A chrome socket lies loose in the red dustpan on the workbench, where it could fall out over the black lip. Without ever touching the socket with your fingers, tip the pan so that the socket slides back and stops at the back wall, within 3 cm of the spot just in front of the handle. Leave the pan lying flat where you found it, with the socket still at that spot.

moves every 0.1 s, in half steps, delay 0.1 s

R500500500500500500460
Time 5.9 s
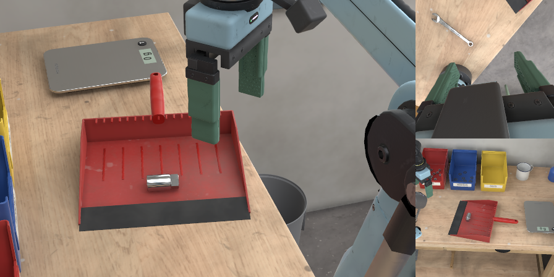C535 R509603411500600500549500587094

R501502506500502500460
R500504516502508502460
R502510534504516503460
R502518552507522505466
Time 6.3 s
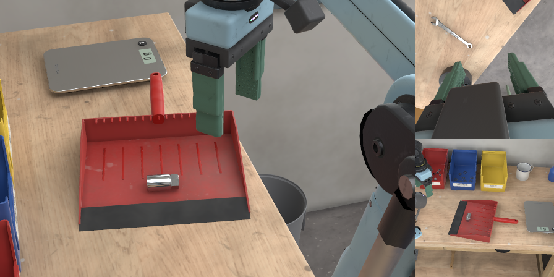C535 R509604413499600501553499585067

R505530572511530507500
R507542586513538506500
R506554598515542508500
R507564604515544510500
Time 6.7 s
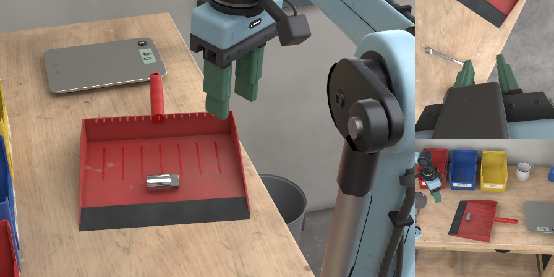C535 R510611429496599509571497570040

R507574608515548510500
R508582610515548510500
R509584606515546508500
R508586600515542508500
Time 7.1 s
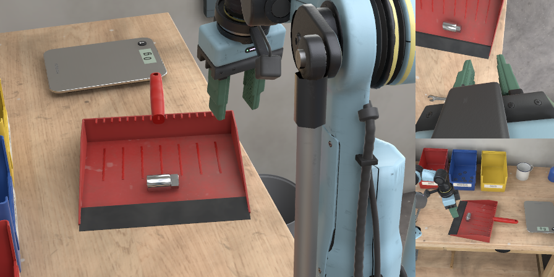C535 R512627452494597522591497541040

R507582588515538508500
R508576578513534506500
R505560558509526505500
R503544540506518503500
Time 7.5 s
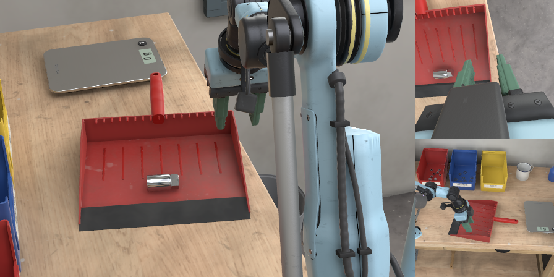C535 R514644470496595532599499515040

R503524522504510501500
hold
hold
hold
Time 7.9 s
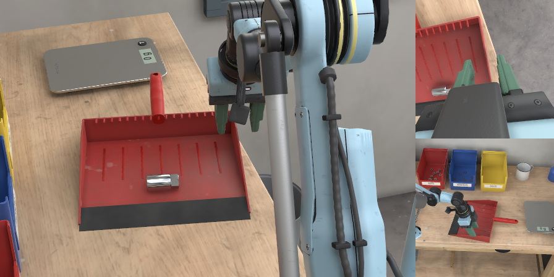C535 R514649474497594534600500509040

hold
R500512504500498500494
R503528510500498500488
R504544514
R500550518500500500485
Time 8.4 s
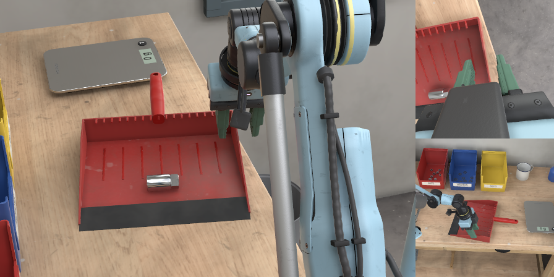C535 R514653475497594534600500510032

R498546516
R500538512
R499526510
R499516506
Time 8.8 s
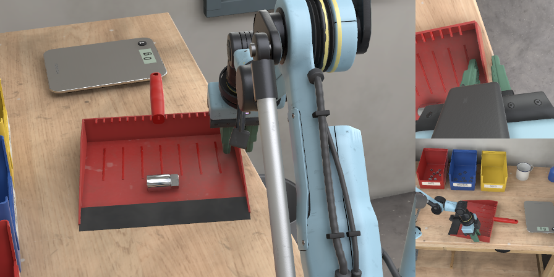C535 R514662478497594534600500510024

R498508502
hold
R500500500
R500500500500500500476
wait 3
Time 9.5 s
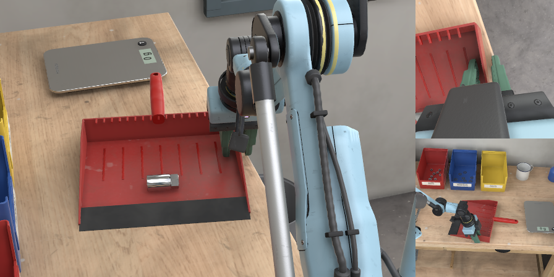C535 R514663479497594534600500510024

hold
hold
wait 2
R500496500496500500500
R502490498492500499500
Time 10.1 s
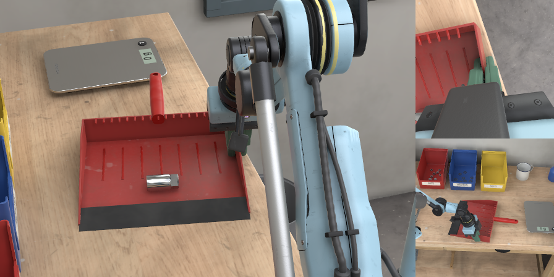C535 R514663479497594534600500510007

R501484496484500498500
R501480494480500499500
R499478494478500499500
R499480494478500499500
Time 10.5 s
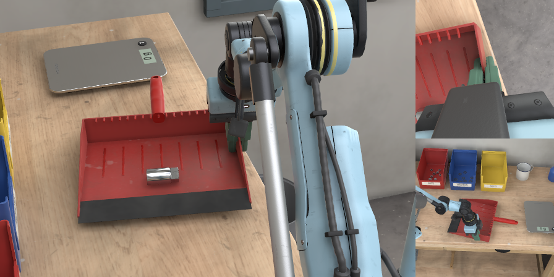C535 R514661478498597525600499510007

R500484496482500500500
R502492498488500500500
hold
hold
